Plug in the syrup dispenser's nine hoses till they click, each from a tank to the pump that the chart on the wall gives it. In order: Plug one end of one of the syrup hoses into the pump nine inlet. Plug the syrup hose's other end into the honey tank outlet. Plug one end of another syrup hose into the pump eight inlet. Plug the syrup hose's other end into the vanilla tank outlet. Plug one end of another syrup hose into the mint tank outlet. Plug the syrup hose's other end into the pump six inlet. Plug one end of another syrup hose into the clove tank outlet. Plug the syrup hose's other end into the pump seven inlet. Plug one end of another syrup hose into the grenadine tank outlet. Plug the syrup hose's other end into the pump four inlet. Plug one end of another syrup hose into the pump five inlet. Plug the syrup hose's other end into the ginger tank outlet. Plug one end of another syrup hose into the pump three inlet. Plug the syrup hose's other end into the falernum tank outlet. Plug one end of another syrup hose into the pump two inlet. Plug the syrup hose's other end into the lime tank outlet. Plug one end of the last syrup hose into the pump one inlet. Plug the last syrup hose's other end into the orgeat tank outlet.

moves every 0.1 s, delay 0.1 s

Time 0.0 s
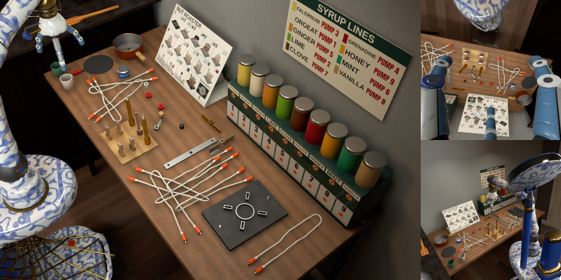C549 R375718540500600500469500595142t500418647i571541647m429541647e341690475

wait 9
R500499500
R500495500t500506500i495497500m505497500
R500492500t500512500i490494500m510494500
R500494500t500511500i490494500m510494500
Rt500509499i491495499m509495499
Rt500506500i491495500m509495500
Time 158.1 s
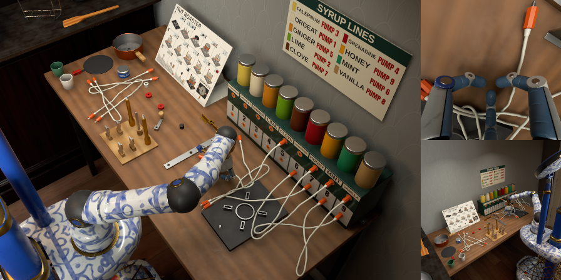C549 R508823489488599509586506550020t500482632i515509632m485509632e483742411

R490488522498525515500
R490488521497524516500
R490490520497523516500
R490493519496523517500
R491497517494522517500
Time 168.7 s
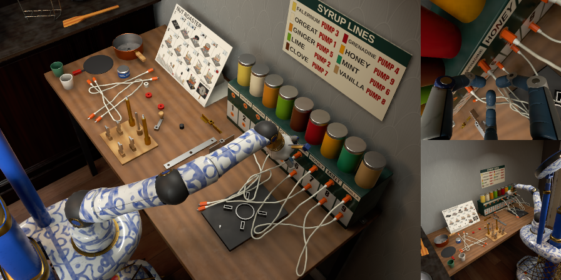C549 R569781479543584533444553436020t500482633i515509632m484509633e477730410

R487500513484474492500
R485502515484473492500
R485504515485474492500
R484506516485474493500
R484507517485474494500
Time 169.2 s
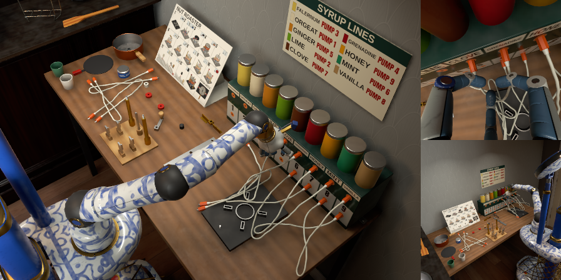C549 R562781486542586528492534406020t500482633i515509632m484509633e476728413

R484510518485474494500
R485512517485473494500
R485514517485473494500
R486516517486474494500
R486518517486473494500
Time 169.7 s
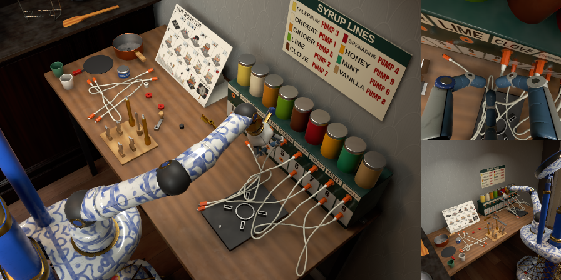C549 R553787495540589523543504410020t500482633i515509632m484509633e477729417

R487519516485473495500
R488520516485473495500
R490521515486473496500
R491521514486473496500
R493521513486472496500
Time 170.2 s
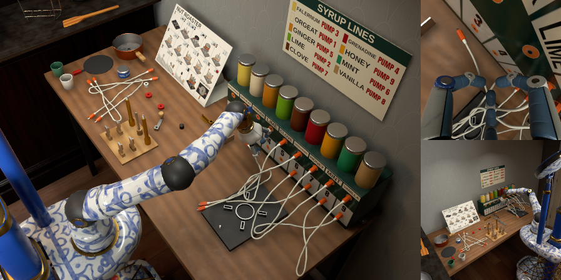C549 R546798504538591519581477446020t500482633i515509632m484509633e479733424

R494520512486472496500
R495519511486472496500
R497517509487473497500
R498515508487474498500
R499513506489478498500
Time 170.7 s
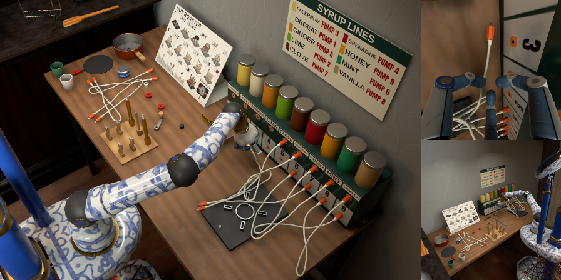C549 R543809510536592514593463503020t500482633i515509632m484509633e482740431

R500510505493485498500
R500506502497493499500
R500502500499498500500
hold
hold
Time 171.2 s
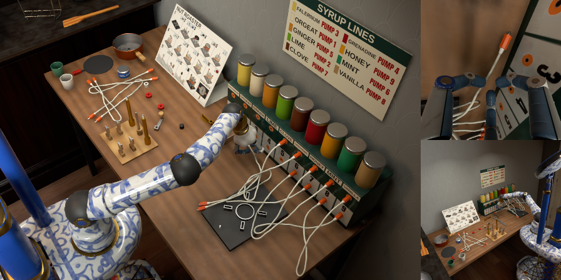C549 R543814512535593512588463529020t500482633i515509632m484509633e483743434

R502507502
R503514504
R504517504
R504515503
R504513503
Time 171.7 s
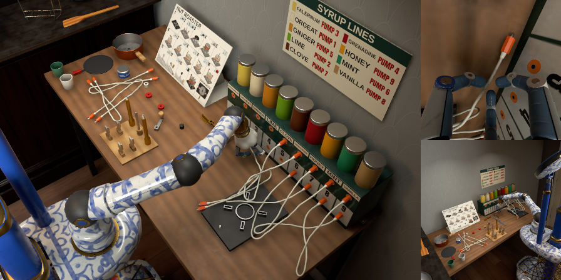C549 R545821514535593512588463529020t500482633i515509632m484509633e484748437

R504512502
R503507501
hold
hold
Rt500503500i498499500m503498500
Rt500505500i496498500m505497500
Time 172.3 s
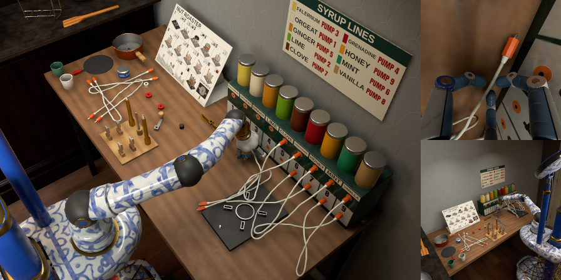C549 R546824515535593512588463529020t500482633i515509632m484509633e484750438

Ri496498500
Rt500504500i496498500m505497499
Rt500504500i496497500m505497499
Rt500504500i496497500m505497500
Rt500505500i495497500
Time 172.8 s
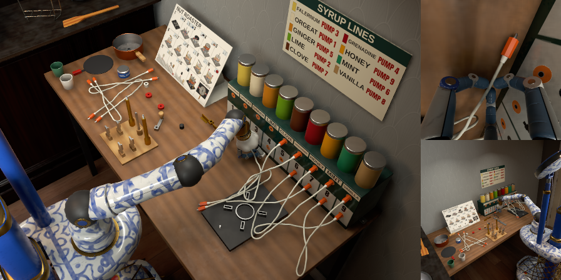C549 R546824515535593512588463529009t500488633i511507633m490506633e484750438

Rt500501499i494497499m501499499
Rt500503498i496497497m504498497
Rt500506496i493496494m508496495
R499499499i493496494
R497496498
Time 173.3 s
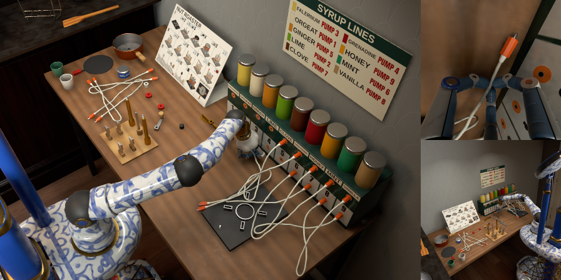C549 R546824515535593512588463529006t500489634i510506634m491506633e484750438

R494494496m506496496
R493493495
R493493496
R495496498
R499498499
